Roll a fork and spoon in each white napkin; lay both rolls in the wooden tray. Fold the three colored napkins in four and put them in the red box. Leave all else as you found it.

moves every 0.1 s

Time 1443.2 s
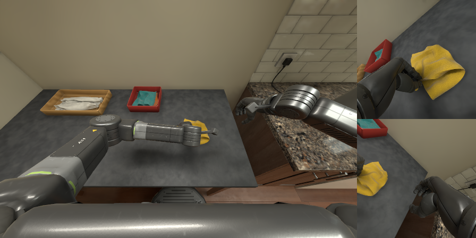C553 R572606331500600500486500599034t515522624i521571625m504571625r488571621l473574609e636563256 L513645330500600501514501401000t515464625i522451625m504451626r487453622l472451609e437592306 E500553

Lt505462481i497521489m501512494
hold
L498502499
L498502499
hold
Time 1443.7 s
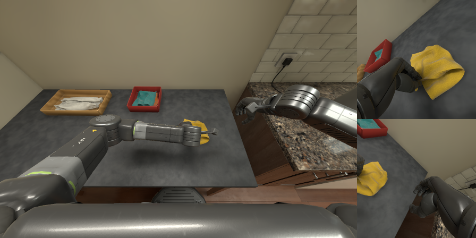C553 R572606331500600500486500599034t515522624i521571625m504571625r488571621l473574609e636563256 L513645330500600501514501401000t514463625i521450626m503452626r487453622l472451609e437592306 E500553

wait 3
L498503499
hold
L498502499
hold
hold
L499495500
L500490500
L501484500
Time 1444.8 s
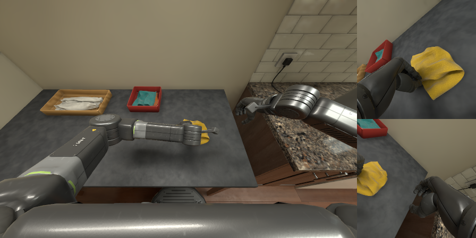C553 R572606331500600500486500599034t515522624i521571625m504571625r488571621l473574609e636563256 L514643330500600501514501401000t515462625i521449626m502451626r487453622l472451609e437592306 E500553

L501482500
L502480500500501500500
L504480500500502500500
L505478501500502500500
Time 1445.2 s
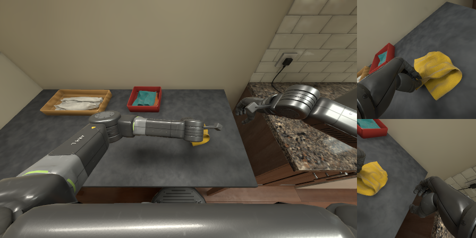C553 R572606331500600500486500599034t515522624i521571625m504571625r488571621l473574609e636563256 L515636330500600501513501401000t515462625i521449626m502451626r487453622l472451609e438589308 E500553

L506477502500502500500e506487507
L508476502499503500500
L509474502499503500500
L510473503499504500500
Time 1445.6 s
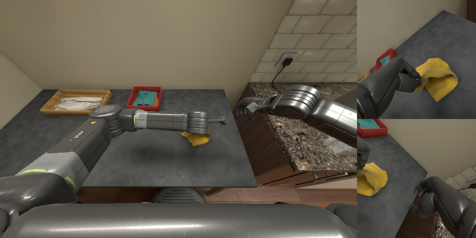C553 R572606331500600500486500599034t515522624i521571625m504571625r488571621l473574609e636563256 L519626331500600500509500400000t515462625i521449626m502451626r487453622l472451609e441584310 E500553

L510473504500504500500
L510473504500503500500
L509472504500502499500e510482507
L508473504500502500500e508476508
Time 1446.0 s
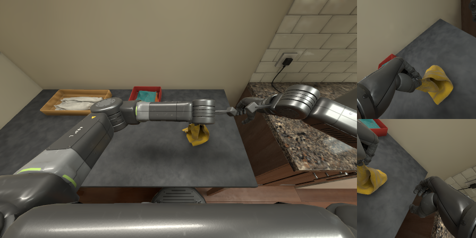C553 R572606331500600500486500599034t515522624i521571625m504571625r488571621l473574609e635563256 L523615333500600500505500400000t515462625i521449626m502451626r487453622l472451609e444578312 E500553

L508473505500502500500e508472508
L508474505500502500500e508474507
L506477506e506474506
L505478505500501499500e505474505
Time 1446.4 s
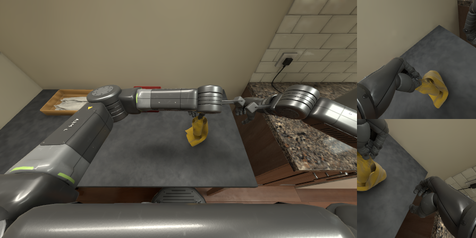C553 R572606331500600500486500599034t515522624i521571625m504571625r488571621l473574609e635563256 L526606335500600500503500400000t515462625i521449626m502451626r487453622l472451609e447568315 E500553

L505479505e504476504
L505481505500502500500e507485502
L505482505e507490501
L504482505e506490501
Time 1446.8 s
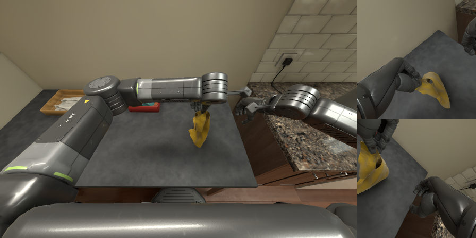C553 R571606331500600500486500599034t515522624i521571625m504571625r488571621l473574609e635563256 L528599338500600500501500400000t515462625i521449626m502451626r487453622l472451609e449561316 E500553

L503485504500501500500e505486501
L502490502e502488501
Le500491501
hold
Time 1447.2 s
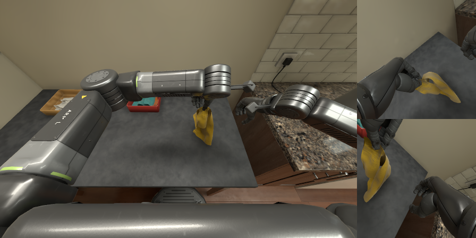C553 R571606331500600500486500599034t515522624i521571625m504571625r488571621l473574609e635563256 L529596339500600499500499400000t515462625i521449626m502451626r487453622l472451609e450556317 E500553

hold
hold
hold
hold
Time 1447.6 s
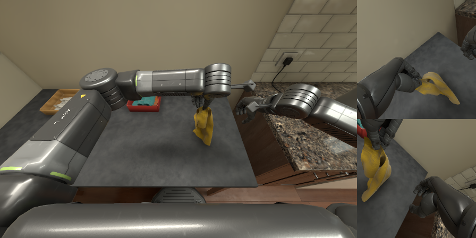C553 R571605331500600500486500599034t515522624i521571625m504571625r488571621l473574609e635563256 L529595339500600499500499400000t515462625i521449626m502451626r487453622l472451609e450556317 E500553

hold
hold
hold
hold
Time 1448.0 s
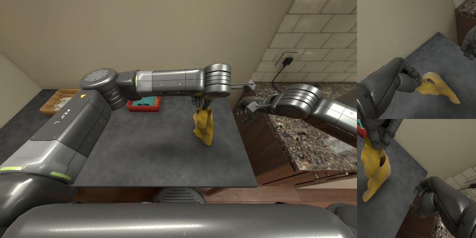C553 R571605331500600500486500599034t515522624i521571625m504571625r488571621l473574609e635563256 L529595339500600499500499400000t515462625i521449626m502451626r487453622l472451609e450556317 E500553

hold
hold
hold
hold
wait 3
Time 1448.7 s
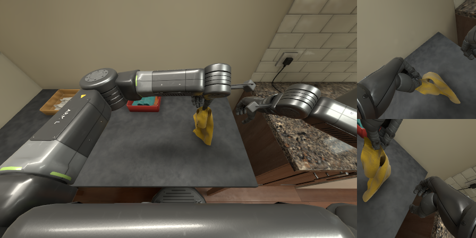C553 R572605331500600500486500599034t515522624i521571625m504571625r488571621l473574609e635563256 L529595339500600499500499400000t515462625i521449626m502451626r487453622l472451609e450556317 E500553

L499490498501504500500
L500480497501508500500
L500474497500510500500
L501474497500511499500
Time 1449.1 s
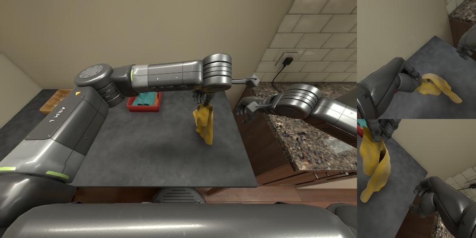C553 R572605331500600500486500599034t515522624i521571625m504571625r488571621l473574609e635563256 L529588338500600500490500400000t515462625i521449626m502451626r487453622l472451609e448553317 E500553

L501475497500512499500
L501476497500513500500
L500478497500515500500
L500482497500516500500
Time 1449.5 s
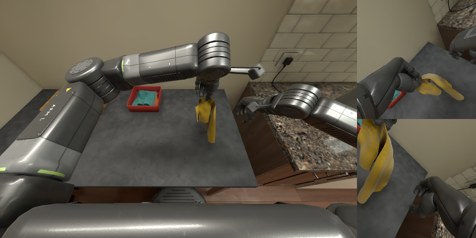C553 R571605331500600500486500599034t515522624i521571625m504571625r488571621l473574609e635563256 L530580337500600500472500404000t515462625i521449626m502451626r487453622l472451609e446549317 E500553

L500485496500517500500
L500486496500519500500
L500486497500520499500
L500487497500520499500
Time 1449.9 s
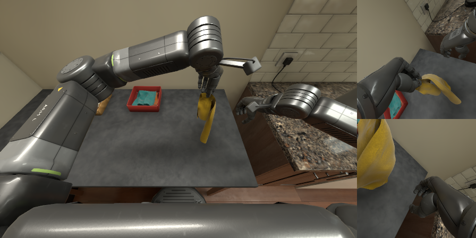C553 R572605331500600500486500599034t515522624i521571625m504571625r488571621l473574609e635563256 L531575336500600500448500415000t514462625i521449626m502451626r487453622l472451609e442548317 E500553

L500488497500519499500
L500489497500519500500e492496499
Re500498499 L500490497500518500500e494498499
L500492497500518500500e496501500
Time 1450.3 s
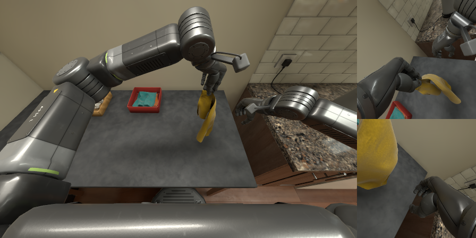C553 R572606331500600500486500599034t515522624i521571625m504571625r488571621l473574609e636563256 L531572335500600500428500431000t514462625i521449626m502451626r487453622l472451609e439549317 E500553

Re500504500 L499497498500516500500e497506500
L499493498500515499500
L499494498500514499500
L499499498500513500500
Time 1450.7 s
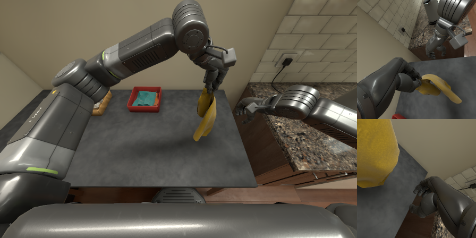C553 R572606331500600500486500599034t515522624i521571625m504571625r488571621l473574609e636563256 L531570335500600500415500447000t514462625i521449626m502451626r487453622l472451609e437550317 E500553

L499498498500512500500
L499497498500511500500
hold
L499499499
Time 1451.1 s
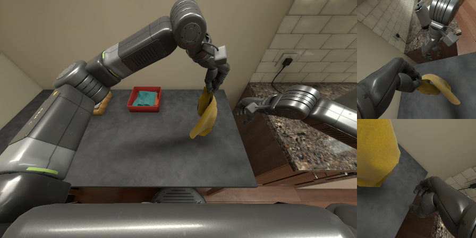C553 R572606331500600500486500599034t515522624i521571625m504571625r488571621l473574609e636563256 L531570335500600500410500457000t514462625i521449626m502451626r487453622l472451609e437551316 E500553

hold
hold
hold
hold
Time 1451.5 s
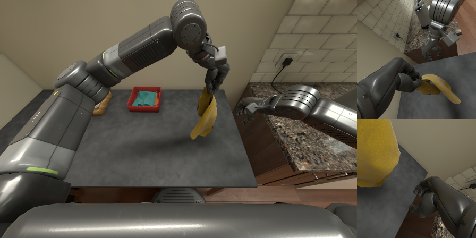C553 R572606331500600500486500599034t515522624i521571625m504571625r488571621l473574609e636563256 L532570335500600500410500457000t514462625i521449626m502451626r487453622l472451609e437551316 E500553

hold
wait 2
L501500501500497500500
L502502504500493500500
L503503505500490500500
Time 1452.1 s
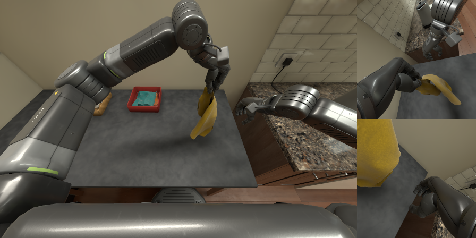C553 R572606331500600500486500599034t515522624i521571625m504571625r488571621l473574609e636563256 L532570336500600499412500453000t514462625i521449626m502451626r487453622l472451609e438551317 E500553

L503503505501489500500
L502503505501489500500
L501504505500489499500
L501504505500488499500
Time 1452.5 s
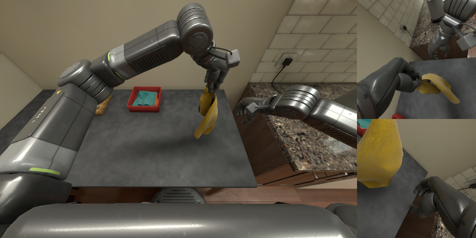C553 R572606331500600500486500599034t515522624i521571625m504571625r488571621l473574609e635563256 L533572338500600500420500440000t514462625i521449626m502451626r487453622l472451609e439551317 E500553

L501505504500488500500
L500505503500488500500
L499506503500487500500
L499507503501486500500
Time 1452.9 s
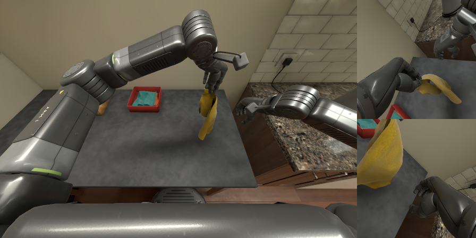C553 R572606331500600500486500599034t515522624i521571625m504571625r488571621l473574609e635563256 L534575340500600499431500428000t514462624i521449626m502451626r487453622l472451609e441551317 E500553

L499507502501487500500e505496500
L498507500500490500500
L495508499500494500500
L488510499500497500500
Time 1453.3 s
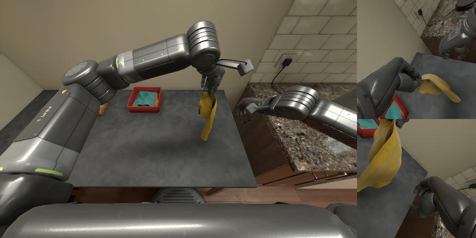C553 R572607331500600500486500599034t515522624i521571625m504571625r488571621l473574609e635564256 L534578341500600500441500419000t514462624i521449626m502451626r487453622l472451609e442551317 E500553

L481511499
L474512499
L471513499
L468513499
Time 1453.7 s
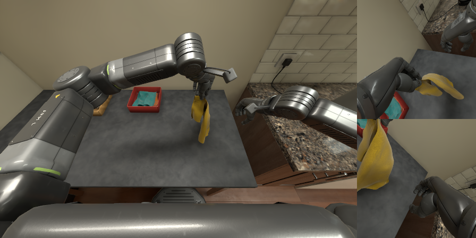C553 R571607331500600500486500599034t515522624i521571625m504571625r488571621l473574609e635564256 L525584341500600500443500418000t514462624i521449626m502451626r487453622l472451609e433555316 E500553

L469514499
L471515498
L473516498
L474517498
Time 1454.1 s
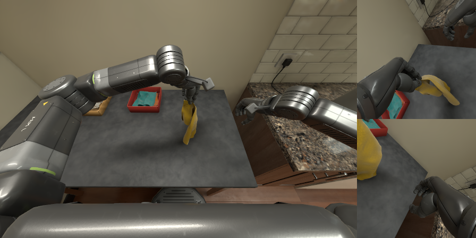C553 R572607331500600500486500599034t515522624i521571625m504571625r488571621l473574609e636563256 L514590341500600500443500418000t514462624i521449626m502451626r487453622l472451609e422560313 E500553

L475517498
L475518497
L475519497e475509489
L475519497
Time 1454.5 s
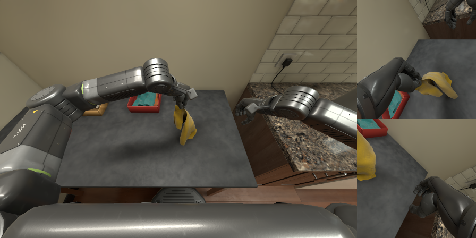C553 R572607331500600500486500599034t515522624i521571625m504571625r488571621l473574609e636564256 L506597340500600500443500418000t514462624i521449626m502451626r487453622l472451609e413565309 E500553

L475519496500499500500
L476519496500498500500
L477520495500497500500
L477521495500497501500
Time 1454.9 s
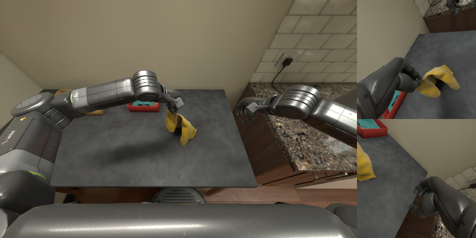C553 R572606331500600500486500599034t515522624i521571625m504571625r488571621l473574609e636563256 L495605339500600500445500417000t514462624i521449626m502451626r487453622l472451609e404568304 E500553

L478520495500497500500
L479520495500497500500
L479520494500497500500
L479520494500497500500
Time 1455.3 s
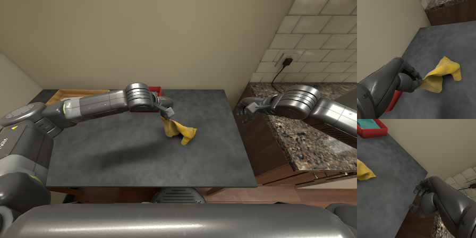C553 R572606331500600500486500599034t515522624i521571625m504571625r488571621l473574609e636563256 L488612337500600500448500415000t514462624i521449626m502451626r487453622l472451609e397572298 E500553

L480518495500497500500
L480519495500496500500
L482518495500494500500
L482518495500493500500e489504488
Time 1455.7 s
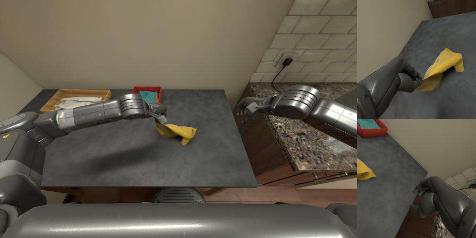C553 R572606331500600500486500599034t515522624i521571625m504571625r488571621l473574609e636563256 L481620335500600500452500412000t514462624i521449626m502451626r487453622l472451609e392575292 E500553

L483517496500493500500
L483516496500494500500
L484516495500494500500
L485514495500494500500
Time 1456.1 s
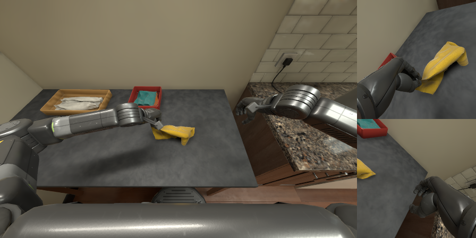C553 R572606331500600500486500599034t515522624i521571625m504571625r488571621l473574609e636563256 L474628334500600500461500408000t514462624i521449626m502451626r487453622l472451609e388577287 E500553

L485513496500494500500
L485512496500494500500
L484512496500494500500
L485510496500494500500
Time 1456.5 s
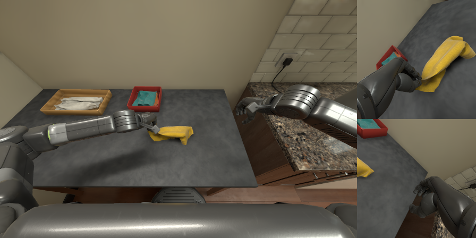C553 R572606331500600500486500599034t515522624i521571625m504571625r488571621l473574609e636563256 L468633332500600500469500405000t514462624i521449626m502451626r487453622l472451609e385579282 E500553

L485510496500494500500
L485509495500493500500
L485508495500493500500
L485507495500493500500
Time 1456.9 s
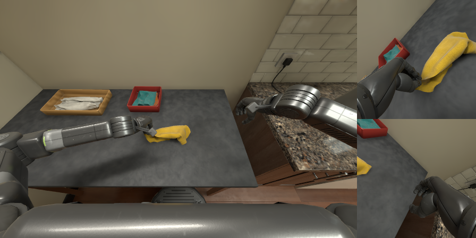C553 R572606331500600500486500599034t515522624i521571625m504571625r488571621l473574609e636563256 L463636331500600500476500403000t514461624i521449626m502451626r487453622l472451609e382580278 E500553

L486506496500494500500
L490504497
hold
hold
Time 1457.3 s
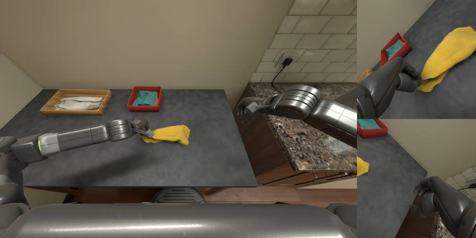C553 R572606331500600500486500599034t515522624i521571625m504571625r488571621l473574609e636563256 L458638329501600500482500402000t514461624i521450626m502451626r487453622l472451609e380580275 E500553

hold
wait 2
L500499501
L500499501500499500500
hold
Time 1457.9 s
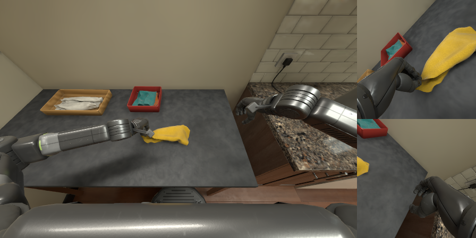C553 R572606331500600500486500599034t515522624i521571625m504571625r488571621l473574609e636563256 L458638330500600500483500401000t514461624i521450626m502451626r487453622l472451609e381580276 E500553

hold
hold
R492502498i500501500r500501500
R484505496500501500500
R478507494
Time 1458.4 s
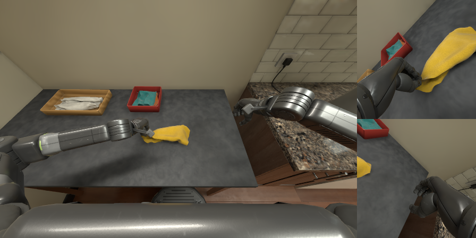C553 R568607330500600500486500599035t515522624i521571625m504571625r487572621l473574609e635565258 L459638330500600500483500401000t514461624i521450626m502451626r487453622l472451609e381580276 E500553

R476508494500501500500
R474509494500501500500
R472510494
R470511493500502500500
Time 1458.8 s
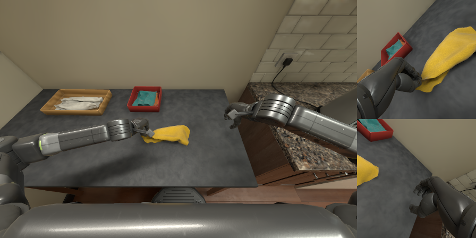C553 R558611328500600500488500599035t515522624i521572625m504571625r487572621l473574609e632571265 L459638330500600500483500401000t514461624i521450626m502451626r487453622l472451609e381580276 E500553

R468513493
R467513493500502500500
R465514493
R465515493500502499500e473523527
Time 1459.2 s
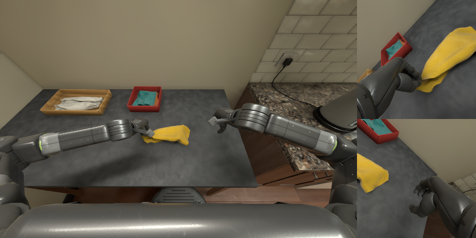C553 R545617325500600500490500600035t515522624i521572625m504571625r487572621l473574609e623581275 L459638330500600500483500401000t514461624i521450626m502451626r487453622l472451609e381580276 E500553

R465516494500503499500
R466516494500503500500
R468516495500503500500 L500500499
R470515495500503500500
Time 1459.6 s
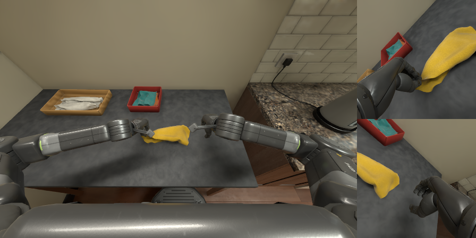C553 R532623323500600500494500600035t515522624i521572625m504571625r487572621l473574609e612590284 L459639329500600500483500401000t514461624i521450626m502451626r487453622l472451609e381580276 E500553

R472513495500503500500
R475512495500503500500
R477512496
R479512497500502500500
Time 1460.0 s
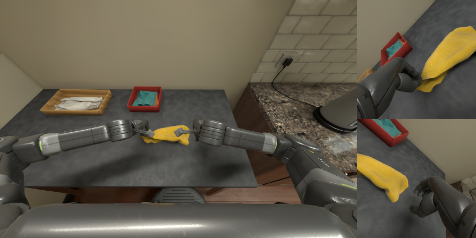C553 R522628322500600500498500600035t515522624i521572625m504571625r487572621l473574609e601597288 L459639329500600500483500401000t514461624i521450626m502451626r487453622l472451609e381580276 E500553

R482510498500502500500e482508507
R489506498
hold
hold
hold
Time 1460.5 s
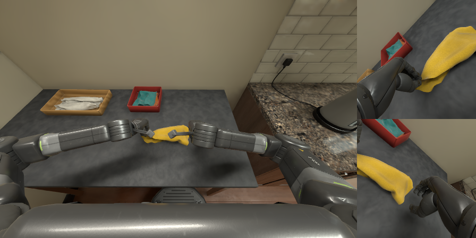C553 R518631321501600500499500600035t515522624i521572625m504571625r487572621l473574609e596600290 L459639329500600500483500401000t514461624i521450626m502451626r487453622l472451609e381580276 E500553

hold
hold
R502499500
hold
hold
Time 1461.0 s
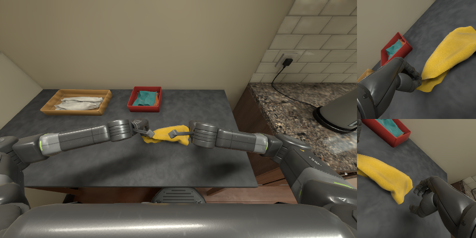C553 R519631321500600500499500600035t515522624i521572625m504571625r487572621l473574609e596599290 L459639329500600500483500401000t514461624i521450626m502451626r487453622l472451609e381580276 E500553

hold
R495504499
R490509499500499500500
R486511498500498500500
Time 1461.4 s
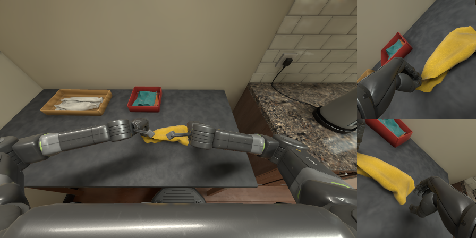C553 R517633321500600500499500600035t515522624i521572625m504571625r487572621l473574609e594601290 L459639329500600500483500401000t514461624i521450626m502451626r487453622l472451609e381580276 E500553

R487511498
R487511498500498501500
R488511498
R492506499500499500500
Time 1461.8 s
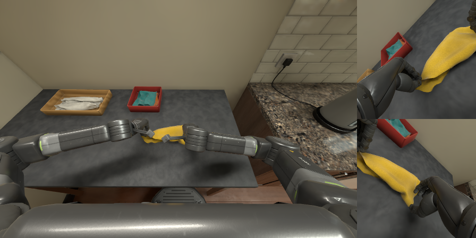C553 R511638321500600499496501600035t515522624i521572625m504571625r487572621l473574609e591603290 L459639329500600500483500401000t514461624i521450626m502451626r487453622l472451609e381580276 E500553

hold
hold
hold
R501503499
R500508499
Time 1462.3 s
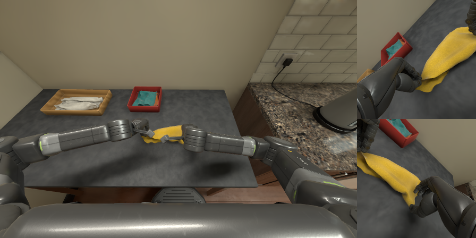C553 R510638321500600500496501600035t515522624i521572625m504571625r487572621l473574609e589604290 L459639329500600500483500401000t514461624i521450626m502451626r487453622l472451609e381580276 E500553

R499511499
R499510500
R499510500
R499509500
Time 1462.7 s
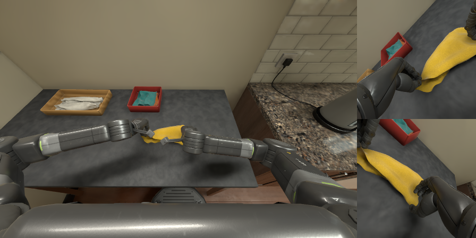C553 R510642321500600499496501600035t515522624i521572625m504571625r487572621l473574609e589605289 L459639329500600500483500401000t514461624i521450626m502451626r487453622l472451609e381580276 E500553

R500506499
hold
hold
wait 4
R501500500
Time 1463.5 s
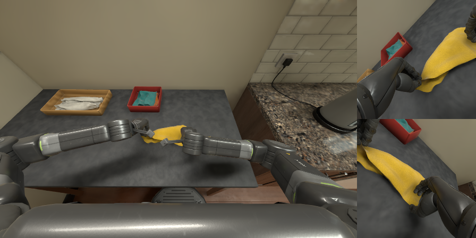C553 R510644321500600499496501600035t515522624i521572625m504571625r487572621l473574609e589606288 L459639329500600500483500401000t514461624i521450626m502451626r487453622l472451609e381580276 E500553

R501501500
R501503499
R500503499
R500503499
